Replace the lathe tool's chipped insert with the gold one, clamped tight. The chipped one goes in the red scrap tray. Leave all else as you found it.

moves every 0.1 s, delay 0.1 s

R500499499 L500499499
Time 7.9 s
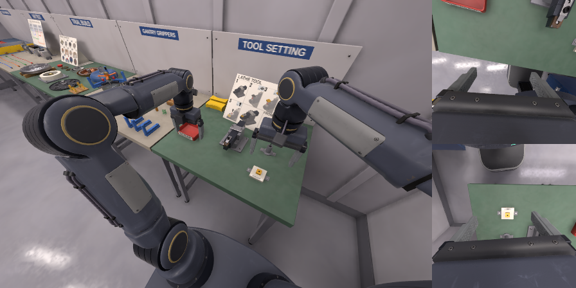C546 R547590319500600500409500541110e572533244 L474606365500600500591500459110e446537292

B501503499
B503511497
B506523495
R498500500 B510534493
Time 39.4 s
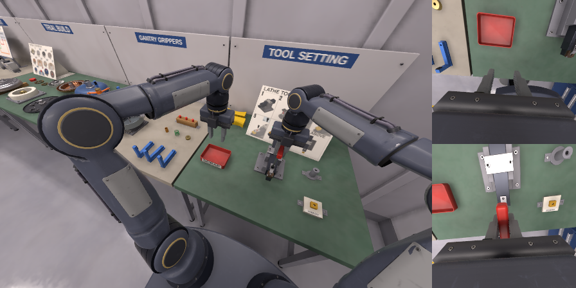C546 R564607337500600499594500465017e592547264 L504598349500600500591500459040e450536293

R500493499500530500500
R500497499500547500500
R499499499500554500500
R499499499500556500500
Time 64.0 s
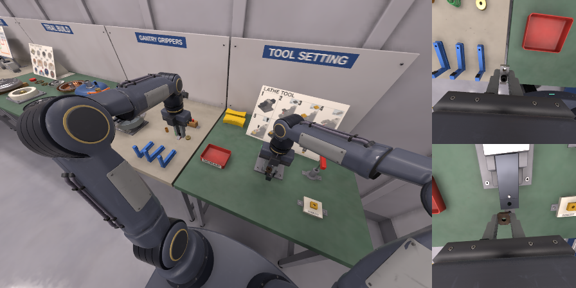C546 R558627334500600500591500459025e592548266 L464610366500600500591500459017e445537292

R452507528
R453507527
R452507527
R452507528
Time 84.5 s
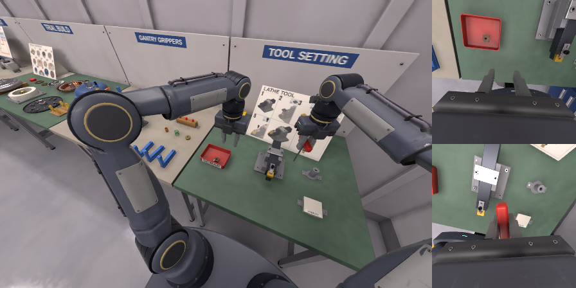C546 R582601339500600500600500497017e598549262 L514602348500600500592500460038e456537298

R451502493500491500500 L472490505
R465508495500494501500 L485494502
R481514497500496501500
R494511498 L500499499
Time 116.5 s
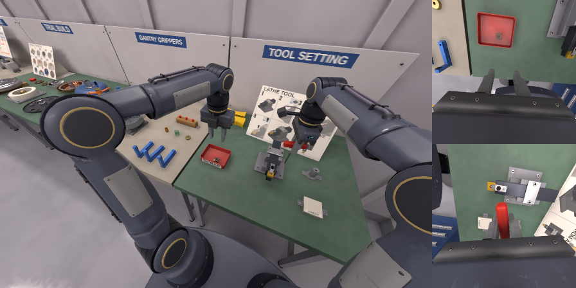C546 R579602338500600499519501598017e571538260 L505599350500600500592500460038e451536293

R553499505500508500500
R552499505500508499500
R552500504500508499500
R551504504501508500500
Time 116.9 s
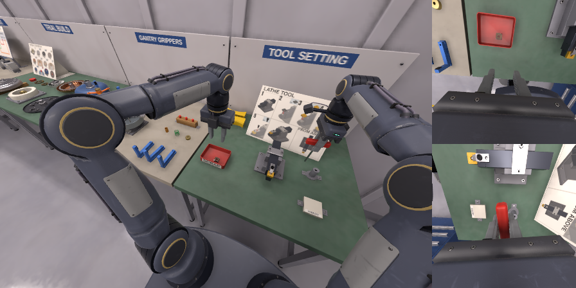C546 R601602341500600499530501595017e577542266 L505599350500600500592500460038e451536293

R549512504501507500500
R540525503500506500500
R528536502500504499500
R514536500
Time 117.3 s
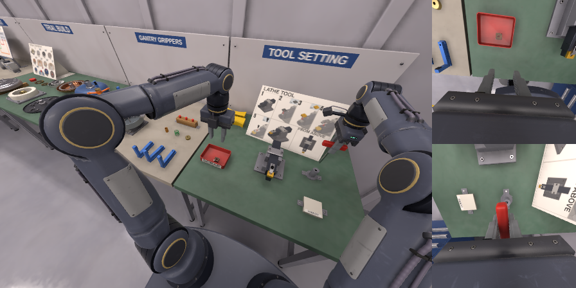C546 R619610343500600499539501592017e585549272 L505599350500600500592500460038e450536293

R505528499501501500500
R500515499
hold
R499500499
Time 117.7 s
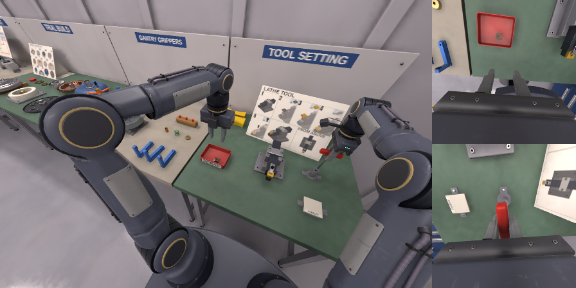C546 R622620343500600499541501591017e587551274 L505599350500600500592500460038e450536293

hold
R500500499
R500505499
R500512499500500499500
R499519499
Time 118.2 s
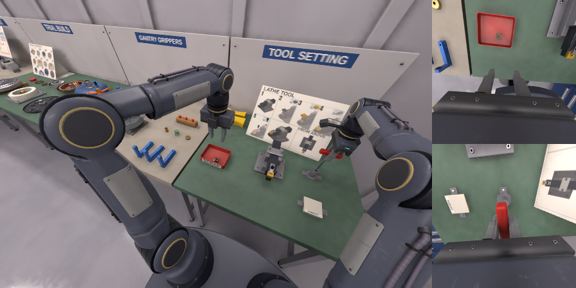C546 R622621343500600499541501591017e587551274 L505599350500600500592500460038e450536293

R499522499
R500522499500500500500
R500519499
R499513499
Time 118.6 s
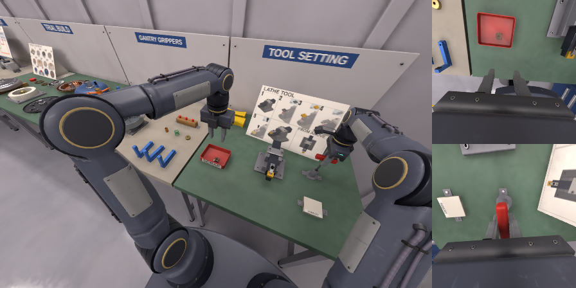C546 R622630343501600499541500591017e587552275 L505599350500600500592500460038e450536293

R499506499
hold
hold
R500499499500500500529
hold
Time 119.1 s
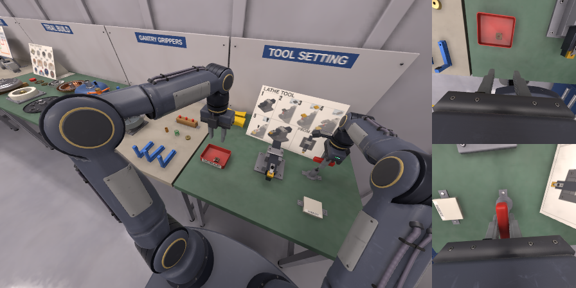C546 R622634343501600499540501591017e587553276 L505599350500600500592500460038e450536293

hold
hold
hold
hold
hold
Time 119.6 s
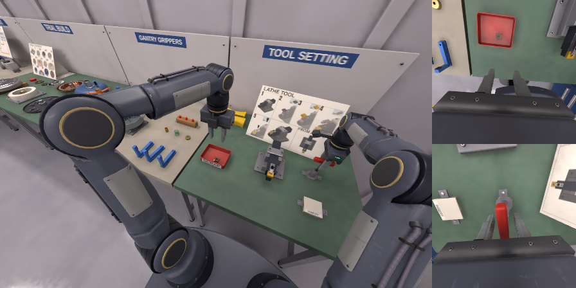C546 R622634343501600499540501591046e587553276 L505599350500600500592500460038e450536293

hold
R500493499
R500481499
R499466498
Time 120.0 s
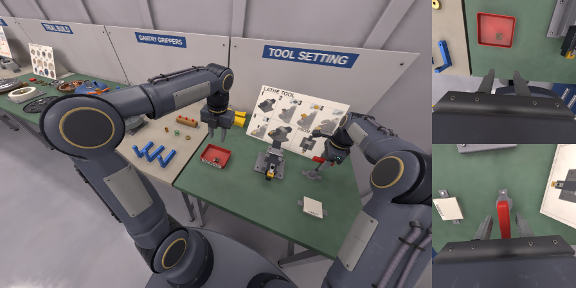C546 R622633343501600499540501591046e587553276 L505599350500600500592500460038e450536293

R497454495
R493453485500500500540 L500499499500500500540
R487462470500500500540 L500499499500500500540
R483472462500500500540 L500499499500500500540
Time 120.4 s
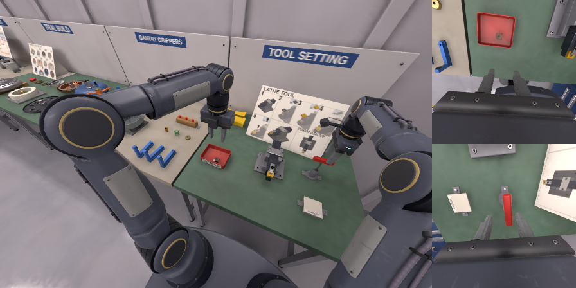C546 R621618342501600499540500591046e586548271 L505599350500600500592500460038e450536293

R485481466500500500540 L499499498500500500540
R490489477499500500540 L499500499500500500540
R495495489499500500532 L500500500500500500540
L500500500500500500534
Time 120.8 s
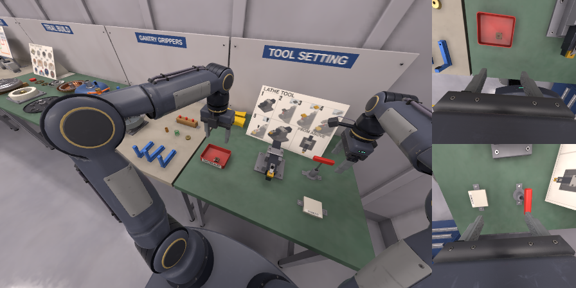C546 R615607328501600500540500591092e583540257 L505599350500600499592500460077e451536293

hold
hold
hold
hold
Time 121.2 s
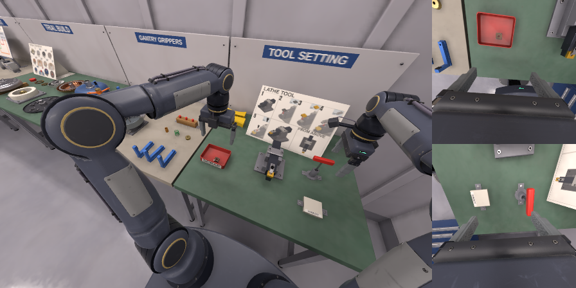C546 R615607327501600499540501591110e583539256 L505599350500600499592500460110e451536293

hold
hold
hold
hold
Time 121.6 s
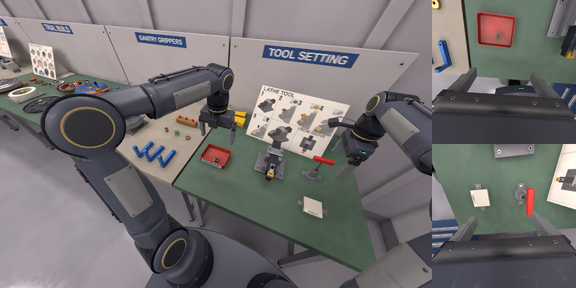C546 R615607327501600499540501591110e583540256 L505599350500600499592500460110e451536293

hold
hold
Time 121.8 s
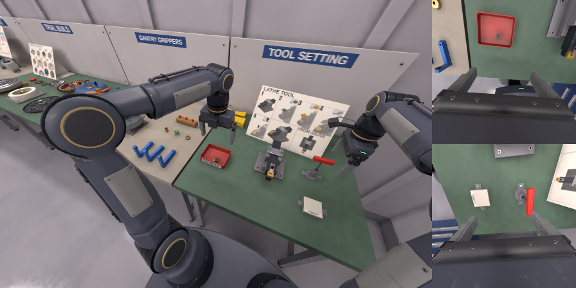C546 R615607327501600499540501591110e583540256 L505599350500600499592500460110e451536293

hold
hold
hold
hold
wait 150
done
